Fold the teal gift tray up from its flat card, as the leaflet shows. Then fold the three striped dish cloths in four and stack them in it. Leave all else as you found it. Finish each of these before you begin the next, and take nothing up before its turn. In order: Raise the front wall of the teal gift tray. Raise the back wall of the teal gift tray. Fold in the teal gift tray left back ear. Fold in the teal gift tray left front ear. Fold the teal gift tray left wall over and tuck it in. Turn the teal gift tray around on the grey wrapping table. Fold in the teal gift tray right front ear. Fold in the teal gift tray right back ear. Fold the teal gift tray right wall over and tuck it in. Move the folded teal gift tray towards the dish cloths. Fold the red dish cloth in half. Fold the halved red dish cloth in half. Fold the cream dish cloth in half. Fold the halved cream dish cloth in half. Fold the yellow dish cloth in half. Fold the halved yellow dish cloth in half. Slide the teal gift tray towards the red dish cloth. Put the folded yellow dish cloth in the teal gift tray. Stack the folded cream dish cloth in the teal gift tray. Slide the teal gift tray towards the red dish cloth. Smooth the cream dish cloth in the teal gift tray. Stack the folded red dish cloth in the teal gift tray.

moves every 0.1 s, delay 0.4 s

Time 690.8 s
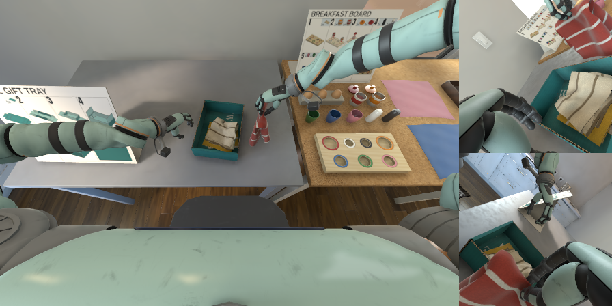C565 R531608340488599501401488508000t513533604i517546605m502545605e592515301 L460619329513597520448524418040t513487604i518435605m503435605e376558275 E500560

R479499496500503502500 L493493488
R480499497500503502500 L494493488501502500500
R481498497501503501500 L494493488501502500500
R481498497501503501500 L494493488500502501500
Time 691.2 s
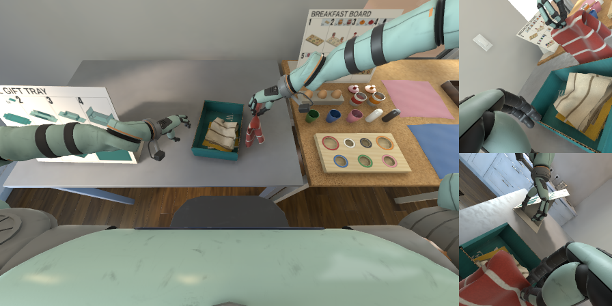C565 R524607339487599502402487512000t513533604i517546605m502545605e590516302 L458617325514597520446524419047t513490604i518431605m503431605e374556272 E500560

R482498499500502501500 L495494490
R483499501500501501500 L497496492500501500500
R484500503500501501500 L498497492
R484500503 L497497492500501500500
